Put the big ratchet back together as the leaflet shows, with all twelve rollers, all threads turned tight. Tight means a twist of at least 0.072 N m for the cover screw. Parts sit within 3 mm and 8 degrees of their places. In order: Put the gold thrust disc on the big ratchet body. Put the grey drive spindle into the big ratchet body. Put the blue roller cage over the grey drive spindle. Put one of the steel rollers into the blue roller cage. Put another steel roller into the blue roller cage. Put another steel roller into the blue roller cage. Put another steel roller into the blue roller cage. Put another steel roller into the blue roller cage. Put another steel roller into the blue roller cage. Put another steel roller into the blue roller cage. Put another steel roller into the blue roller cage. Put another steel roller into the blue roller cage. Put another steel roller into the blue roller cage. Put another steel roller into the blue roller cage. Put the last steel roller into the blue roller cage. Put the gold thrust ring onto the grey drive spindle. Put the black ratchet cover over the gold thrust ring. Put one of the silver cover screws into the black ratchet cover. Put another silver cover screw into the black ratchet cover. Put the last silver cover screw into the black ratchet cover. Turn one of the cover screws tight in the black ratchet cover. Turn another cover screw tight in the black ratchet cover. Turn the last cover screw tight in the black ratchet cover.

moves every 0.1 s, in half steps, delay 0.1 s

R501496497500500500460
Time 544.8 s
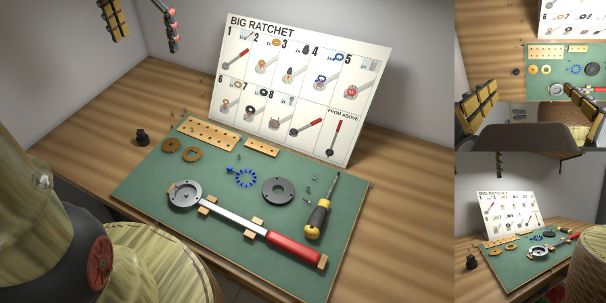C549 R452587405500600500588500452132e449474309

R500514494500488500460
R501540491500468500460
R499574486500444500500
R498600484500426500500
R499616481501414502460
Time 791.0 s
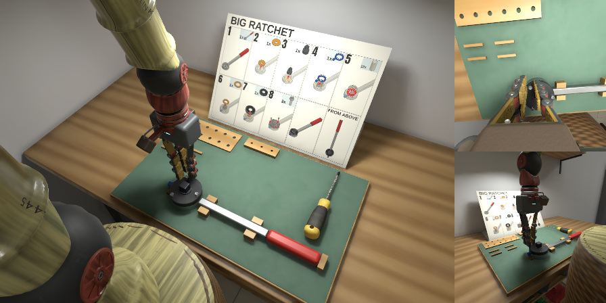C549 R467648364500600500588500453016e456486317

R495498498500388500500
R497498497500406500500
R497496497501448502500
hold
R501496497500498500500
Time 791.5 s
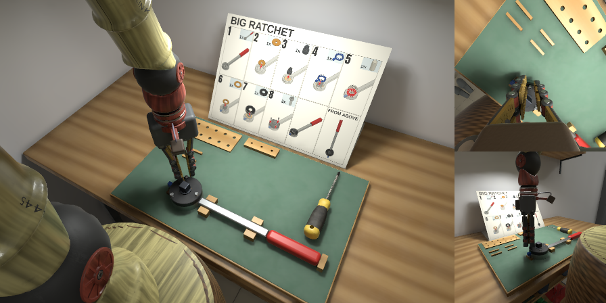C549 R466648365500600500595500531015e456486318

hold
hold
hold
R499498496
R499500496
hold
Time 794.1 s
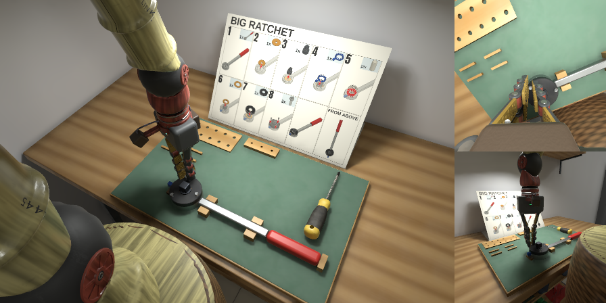C549 R468648364500600500550500414008e457486318

R500496494500532500500
R499496496
hold
hold
hold
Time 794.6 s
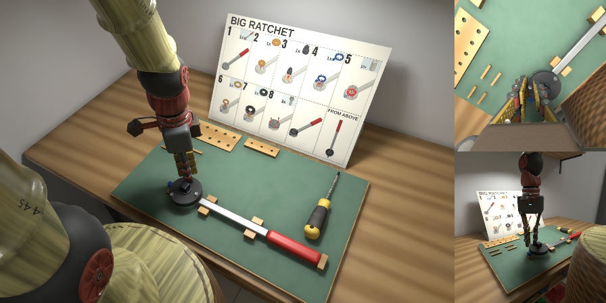C549 R468648363500600500518500402014e457486317

hold
R501496502500452500500
R501496504500404500500
R498496505500378500500
R497498503501378502500
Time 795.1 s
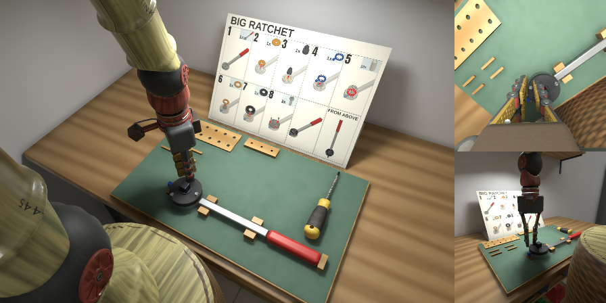C549 R468648364500600500547500412014e457486318

R494498502501378502500
R494498500501378502500
R493498498500376500500
R494496496500384500486
R496496495500424500500
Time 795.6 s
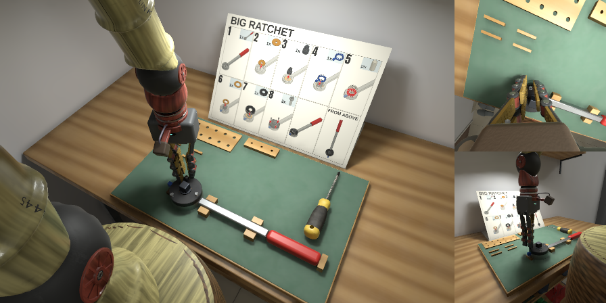C549 R466648365500600500600500499014e456486318

hold
hold
hold
hold
hold
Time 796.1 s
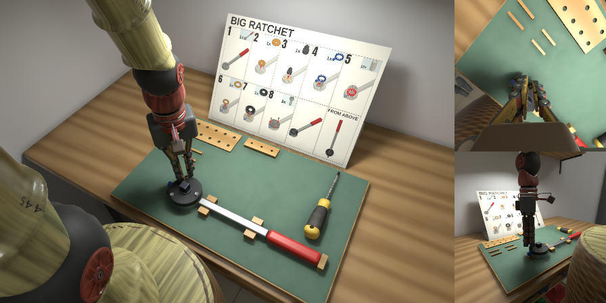C549 R466648365500600500595500531009e456486318

hold
hold
hold
R501498497501506502500
R504498499500546500500
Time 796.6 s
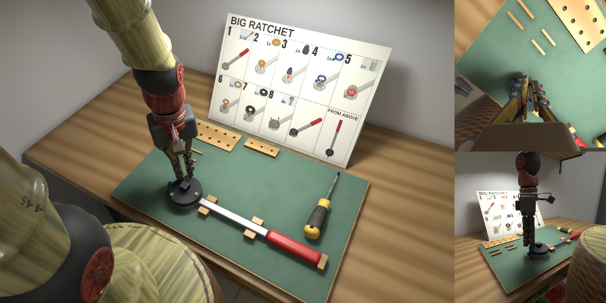C549 R466648365500600500595500531008e456486318

R506498498500590500500
R507496497500618500500
R507496497502622499500
R507496495499622498500
R507496495500622500500
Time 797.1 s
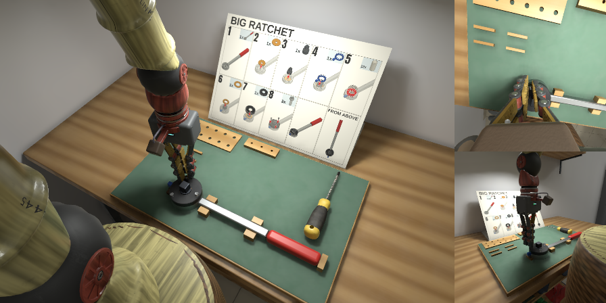C549 R467648365500600500592500461008e456486318

R506496493500624500500
R505496491501616497510
R504496494499576498506
R503496497500532500500
hold
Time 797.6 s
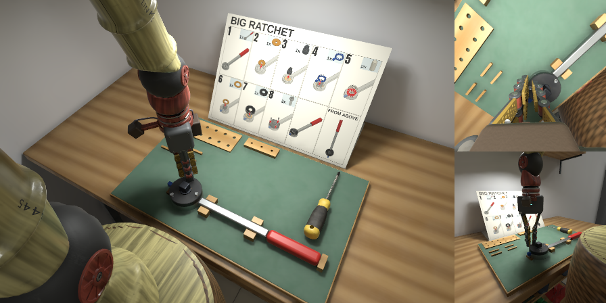C549 R468648363500600500522500402008e457486317

hold
hold
R499498496500492500500
R497498499500452500500
R496498501500408500500
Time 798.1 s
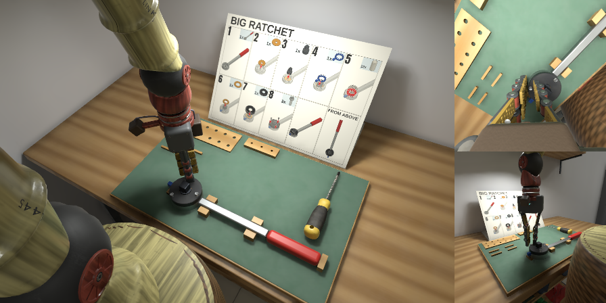C549 R469648363500600500520500402014e457486317

R497496503500382500500
R495496504501378502500
R494498502501378502500
R494498500501378502500
R492498497500378500500
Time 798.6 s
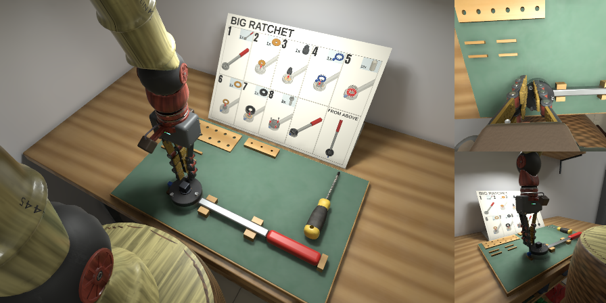C549 R467648365500600500590500457014e456486318

R494496496500384500486
R496498495500424500500
R499496498501468502500
hold
hold
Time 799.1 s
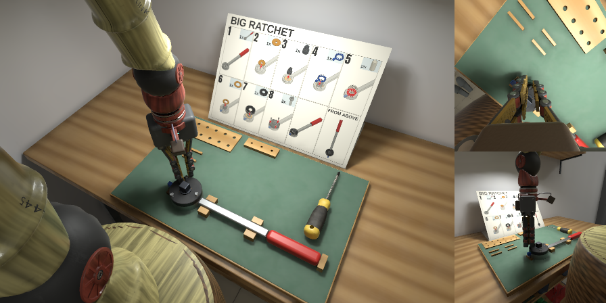C549 R466648365500600500595500532010e456486318

hold
hold
hold
R501496497500508500500
R503496497500548500500
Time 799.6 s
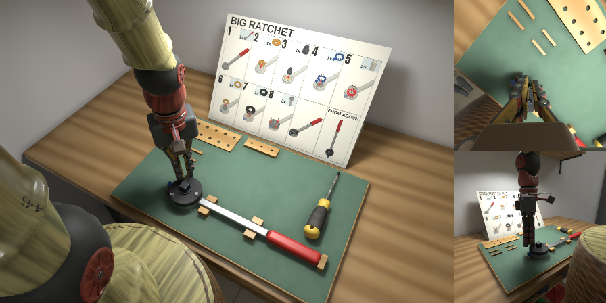C549 R466648365500600500595500532008e456486318

R506496498502592499500
R507496497502618499500
R507496497499622498500
R507496495499622498500
R506496493500622500500
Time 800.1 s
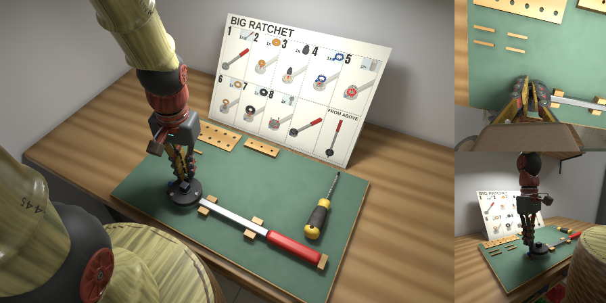C549 R467648365500600500592500461007e456486318

R506496493502624499500
R505496491500616500510
R504496494500576500506
R503496497500532500500
hold
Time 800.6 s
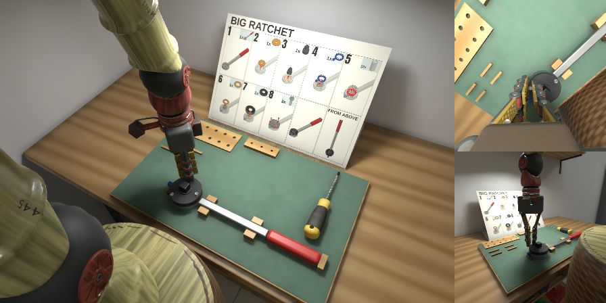C549 R468648363499600500521500402007e457486317

hold
hold
R499496496500492500500
R497496499500452500500
R497498503500408500500
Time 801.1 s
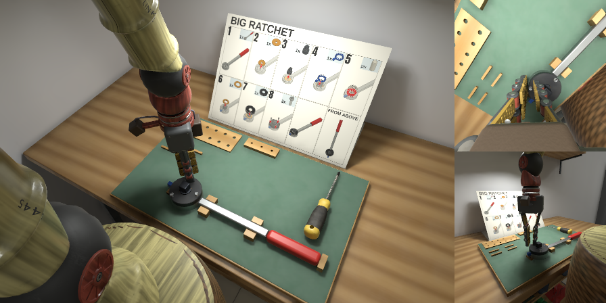C549 R468648363500600500520500402014e457486317

R497498503500382500500
R494498502500378500500
R494496500501378502500
R494498500501378502500
R495498498501378502500
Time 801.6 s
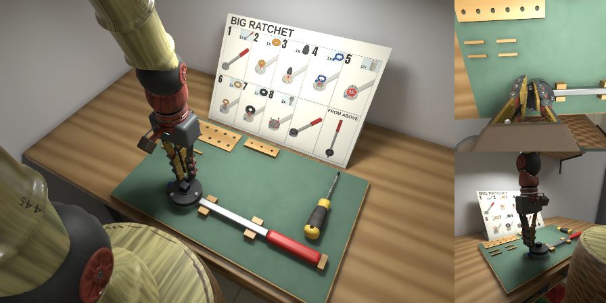C549 R467648365500600500591500457014e456486318

R494498496500384500486
R497496497500424500500
R497496497500468500500
hold
R501498497
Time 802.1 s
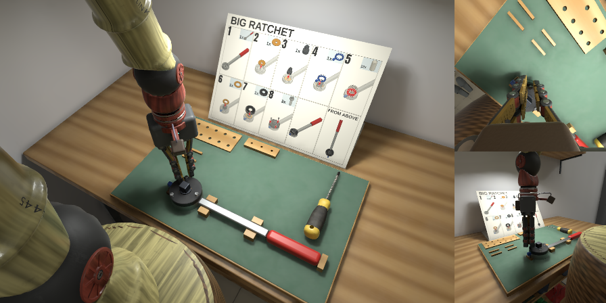C549 R466648365500600500595500532014e456486318

hold
hold
hold
hold
hold
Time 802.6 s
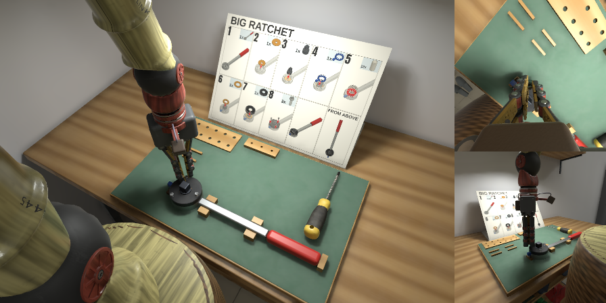C549 R466648365500600500595500532008e456486318

R501496497500508500500
R503498497500548500500
R506498498500590500500
R507496497502616499500
R507496497502622499500
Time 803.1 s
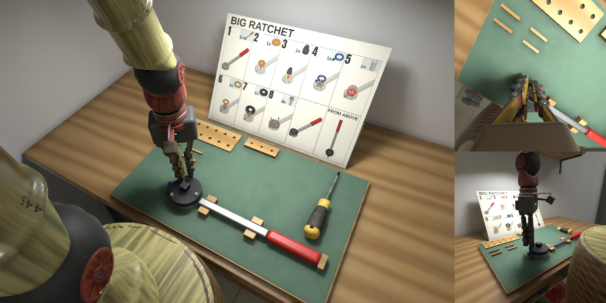C549 R466648365500600500600500502007e456486318

R507496495500624500500
R506496493500624500500
R506496493499622498500
R505496491499614498510
R504496494500576500507
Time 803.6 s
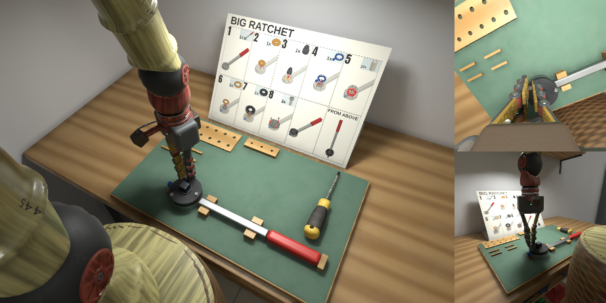C549 R468648364500600500550500414007e457486317

hold
hold
hold
hold
R501498497502492499500
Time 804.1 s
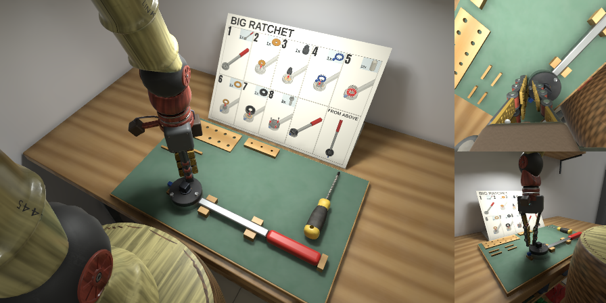C549 R468648363499600500519500402014e457486317

R500498500502454499500
R496498501500410500500
R495498504500382500500
R494498502500376500500
R494498500500378500500
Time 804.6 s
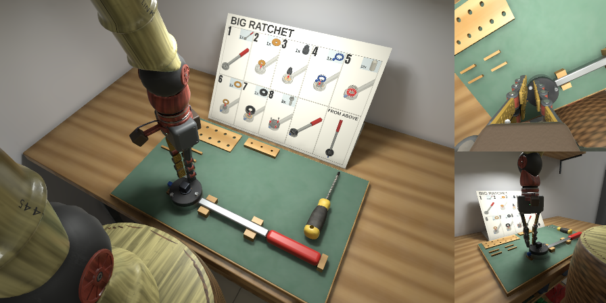C549 R468648364500600500565500424014e457486318

R494496500500378500500
R493496498501378502500
R494496496501384502500
R496498495500424500500
R499498496500468500500
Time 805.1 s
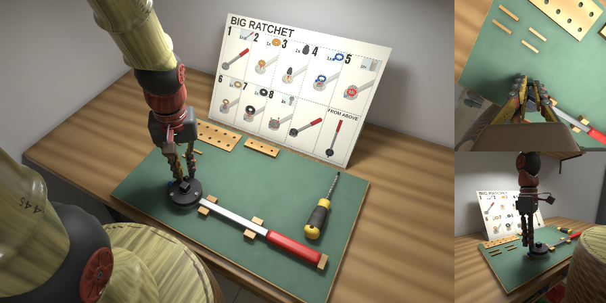C549 R466648365500600500598500518014e456486318

hold
hold
hold
R501496497500500500486
hold
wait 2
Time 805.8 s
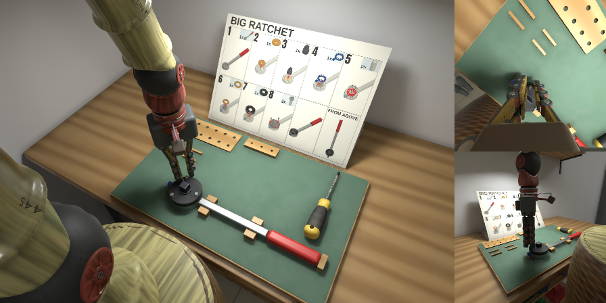C549 R466648364500600500595500532014e456486318

hold
hold
hold
hold
hold
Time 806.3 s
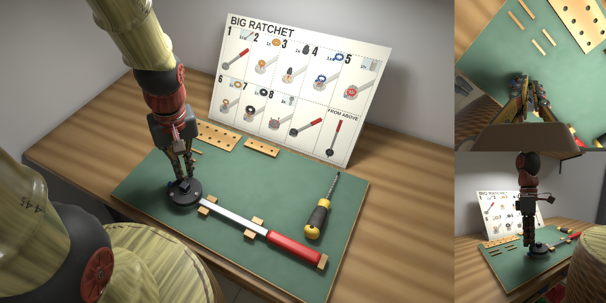C549 R466648365500600500595500532008e456486318

hold
R501498497500526500500
R504496499500572500500
R508496499500608500500
R507496497500622500500
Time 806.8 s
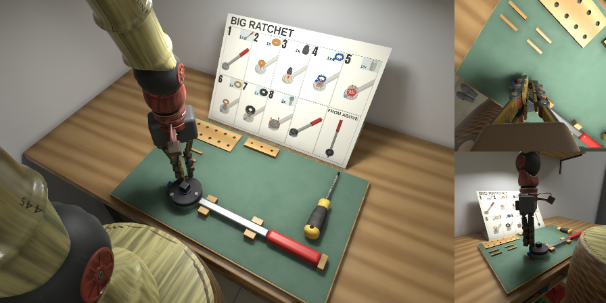C549 R466648365500600500599500512007e456486318

R507496497502622499500
R509496494501622497500
R506496493499624498500
R506496493500624500500
R504496494500598500510
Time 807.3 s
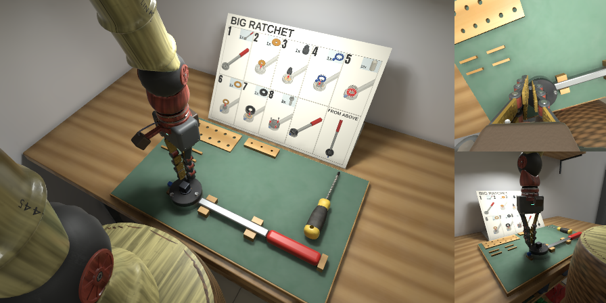C549 R468648364500600500559500420007e457486318

R503496497500552500507
hold
hold
hold
hold
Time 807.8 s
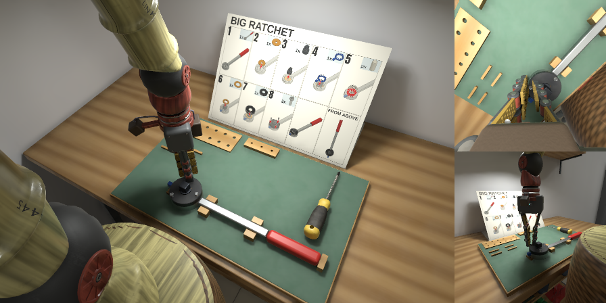C549 R468648363499600499519500402014e457486317

R501498497502474499500
R500498500502428499500
R496498501500392500500
R494498502500378500500
R494498502500378500500
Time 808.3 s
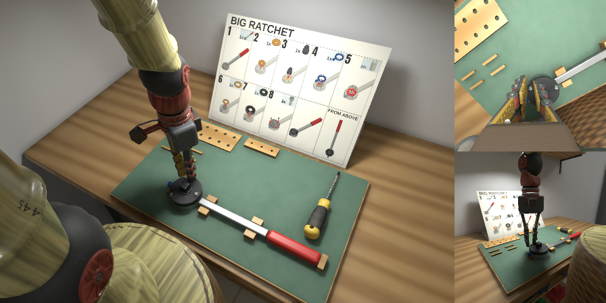C549 R468648364500600500557500418014e457486317

R494496500501378502500
R493496498501378502500
R494498496500378500500
R495498498500402500486
R497498497500448500500
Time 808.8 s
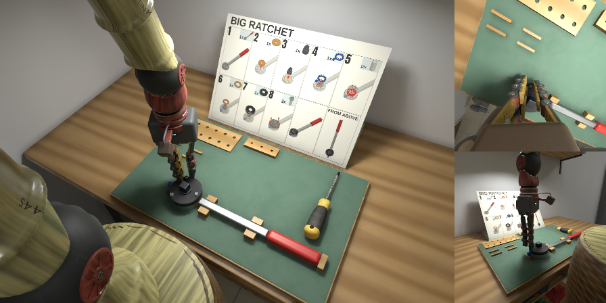C549 R466648365500600500600500509014e456486318

R499496498500484500500
hold
hold
hold
hold
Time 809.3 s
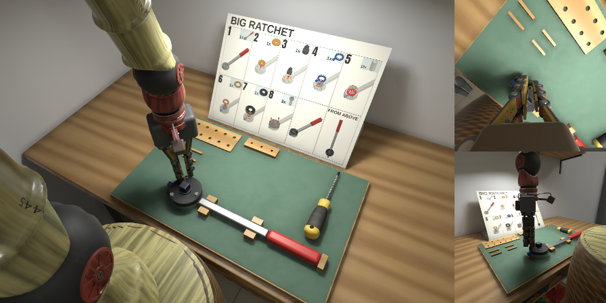C549 R466648365500600500595500532009e456486318

hold
hold
hold
R503498497500526500500
R506498498500570500500
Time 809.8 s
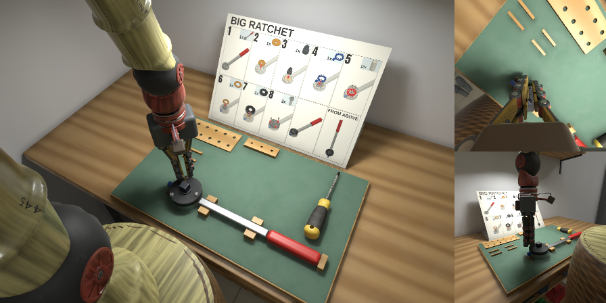C549 R466648365500600500595500532007e456486318

R507496497500606500500
R507496497500620500500
R509496494500624500500
R509496494499624498500
R506496493499622498500
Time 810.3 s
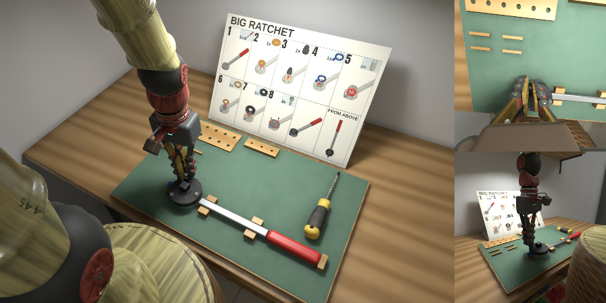C549 R467648364500600500587500451007e457486318

R505496491499622498500
R503496492502598499510
R502496495501552497507
hold
R502496499500500500500
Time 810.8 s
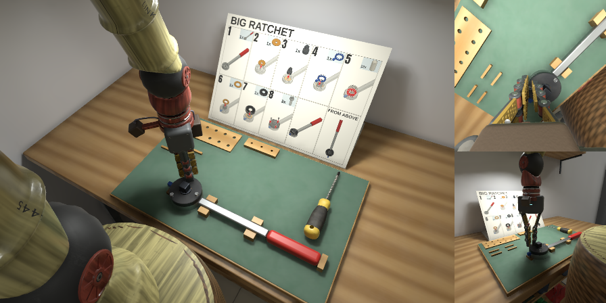C549 R468648363500600500519500402007e457486317

hold
R502496499500500500500
R500498496
hold
R499498498500474500500
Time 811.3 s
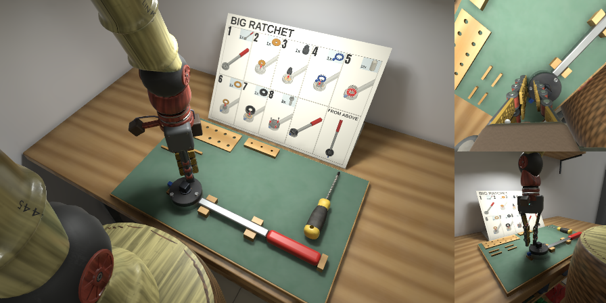C549 R469648364500600500519500402015e457486317

R498498501500430500500
R497498503501394502500
R495498504501378502500
R494496502501376502500
R494496500500378500500
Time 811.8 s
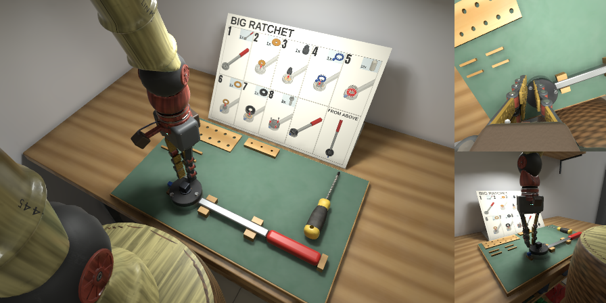C549 R468648364500600500573500431015e457486318

R495496498500378500500
R495498498500378500500
R495498498501402502485
R497498497501448502500
R499498496500484500500
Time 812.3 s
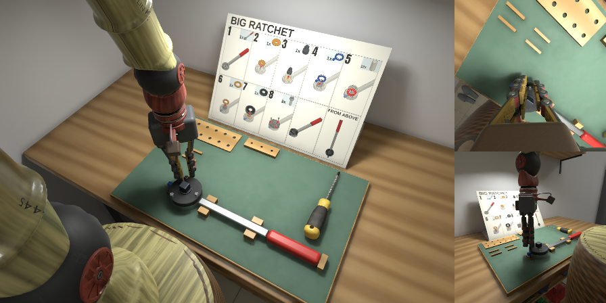C549 R466648365500600500597500525015e456486318

hold
R501496497
hold
hold
hold
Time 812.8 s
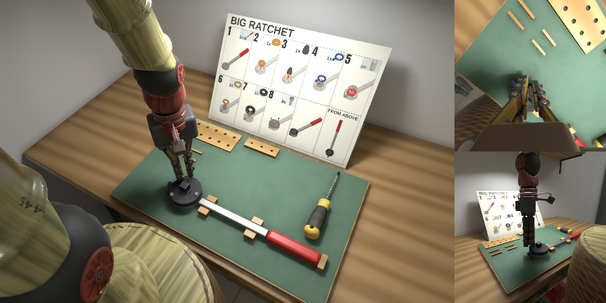C549 R466648365500600500595500532008e456486318

R501496497500526500500
R506496498500570500500
R507496497500606500500
R507496497502620499500
R507496495501624497500
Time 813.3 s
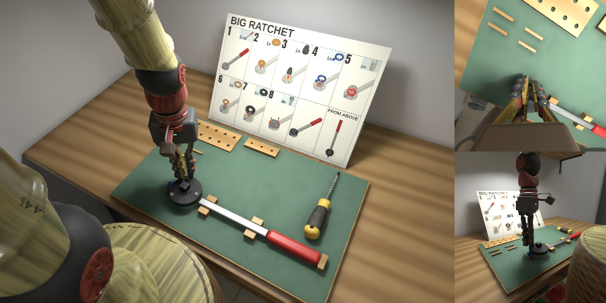C549 R467648365500600500600500492007e456486318

R509496494500624500500
R506496493500622500500
R505494491500622500500
R504494494499598498510
R502494495499554498506
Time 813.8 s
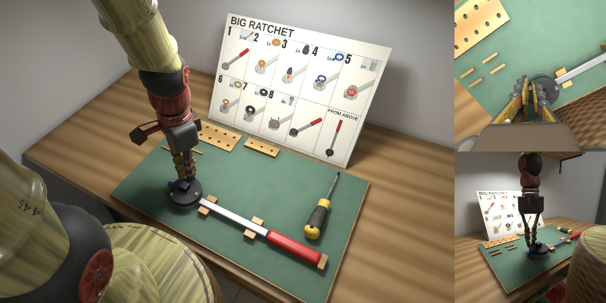C549 R468648364500600500541500409007e457486317

hold
hold
R501496497
hold
R499498498501474502500
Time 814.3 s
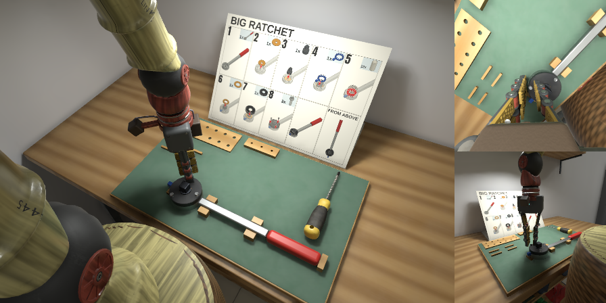C549 R468648363500600500519500402014e457486317

R498498501501428502500
R497498503500392500500
R497498503500380500500
R494498502500378500500
R494498500501378502500
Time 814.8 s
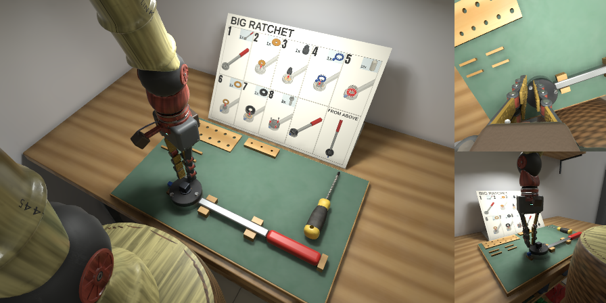C549 R468648364500600500573500431014e456486318

R493496498501376502500
R494496496501378502500
R495496498500402500500
R497498497500448500500
R499498498500484500500
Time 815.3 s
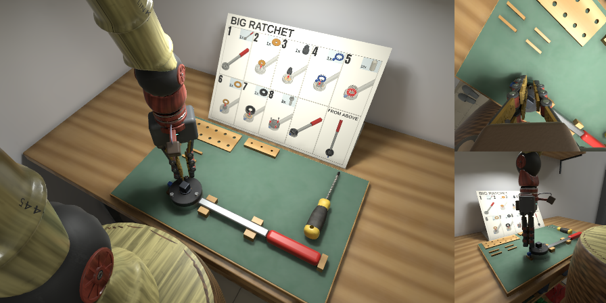C549 R466648365500600500597500525014e456486318

hold
hold
R501496497500500500486
hold
hold
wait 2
